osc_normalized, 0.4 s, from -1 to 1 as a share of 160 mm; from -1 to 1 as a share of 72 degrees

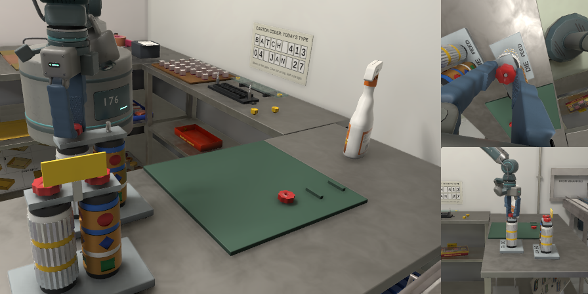R 496 -402 195, 0 0 -100, -50 87 0, 32. Camera 1083 -844 477, -48 78 -41, 83 55 7

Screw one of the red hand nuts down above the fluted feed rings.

[0.083, -0.004, -0.002, -0.001, 0.001, -0.709, 0.50]
